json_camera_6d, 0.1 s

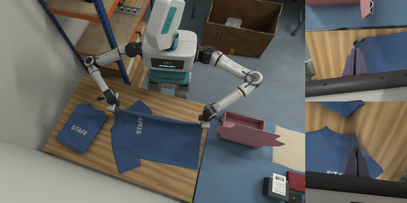R -261 64 1398, 6 41 91, 20 -90 39, 4. L 349 167 1311, 6 41 91, -20 90 -39, 4. Base. Camera 1397, -6 -41 -91
{"right": {"position": [-0.261, 0.064, 1.398], "rotation": [-0.979, -0.155, 0.136, 0.197, -0.899, 0.392], "gripper": 0.004}, "left": {"position": [0.349, 0.167, 1.311], "rotation": [0.979, 0.159, -0.131, -0.198, 0.899, -0.391], "gripper": 0.004}, "base": [0.000, 0.000, 0.000]}

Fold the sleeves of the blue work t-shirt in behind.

{"right": {"position": [-0.267, 0.072, 1.371], "rotation": [-0.979, -0.156, 0.134, 0.197, -0.899, 0.392], "gripper": 0.002}, "left": {"position": [0.344, 0.174, 1.284], "rotation": [0.978, 0.158, -0.133, -0.198, 0.899, -0.391], "gripper": 0.002}, "base": [0.000, 0.000, 0.000]}
